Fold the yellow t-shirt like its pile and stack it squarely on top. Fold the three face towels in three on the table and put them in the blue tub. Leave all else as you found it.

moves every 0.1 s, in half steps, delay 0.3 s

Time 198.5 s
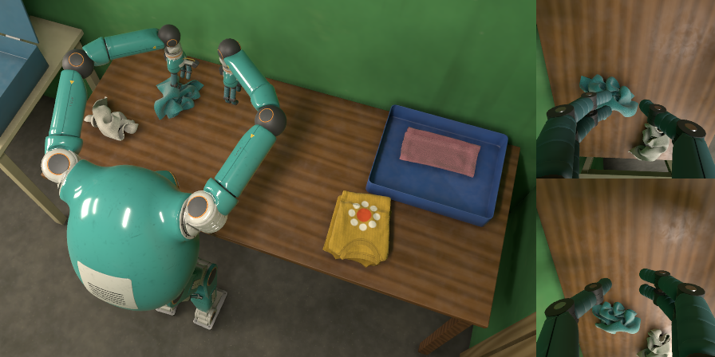C562 R459882533500600500467500406036t500473646i512526647m488526647e491823466 L407882552500600500467500406036t500527646i512474647m488474647e341819519

hold
hold
hold
hold
hold
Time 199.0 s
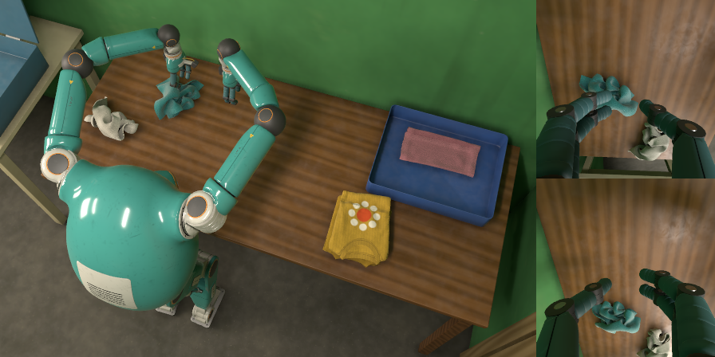C562 R459882534500600500467500406036t500473646i512526647m488526647e491823466 L407882552500600500467500406036t500527646i512474647m488474647e341819519

B501505500
B503511500
B505518499
B507524499
B508529499
B508532499
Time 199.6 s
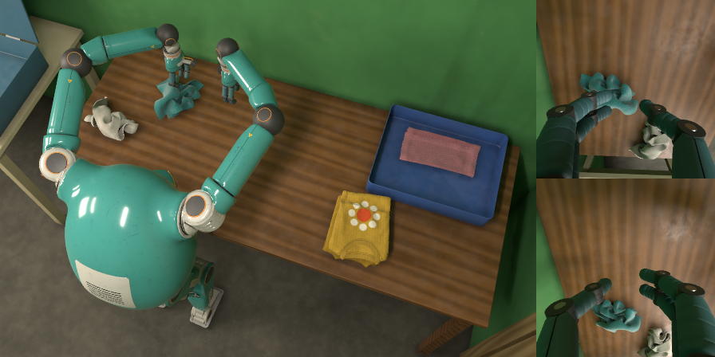C562 R456882535500600500467500406036t500473646i512526647m488526647e489823467 L405882553500600500467500406036t500527646i512474647m488474647e339819520

B509534499
B509534499
B509533499
B508530499
B507526500
